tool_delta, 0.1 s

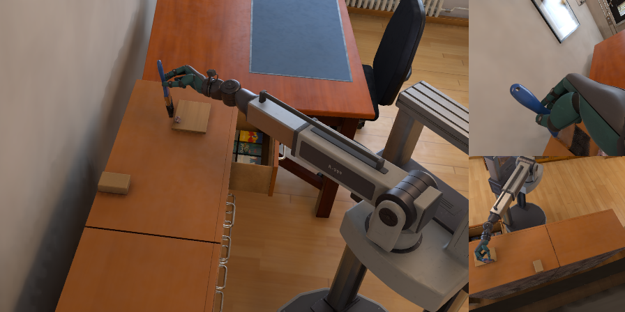R -126 1175 1548, -97 19 -17, -18 -4 98, 17, tips 15 27 125, 20 58 122, 4 59 122, -8 29 71, -17 31 62. Camera 1360, 6 70 71, 100 -9 0

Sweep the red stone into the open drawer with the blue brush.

R485500507500500500485t502522494i500488496m501492496r500500499l501500501
